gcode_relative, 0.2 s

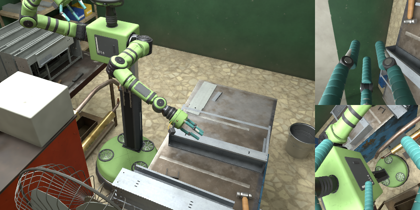R 272 -49 760, 10 75 -66, 98 -18 -5, 102. L 446 678 400, 7 92 -39, 50 -37 -78, 28. Camera 1347 853 1327, -70 -30 -64, -41 91 1

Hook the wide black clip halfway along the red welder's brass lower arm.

T1 G91 G1 X0.0 Y0.0 Z0.0 A0.0 B0.0 C0.0 S102.0
T2 G91 G1 X4.9 Y5.2 Z-25.5 A2.4 B11.0 C-9.5 S28.2
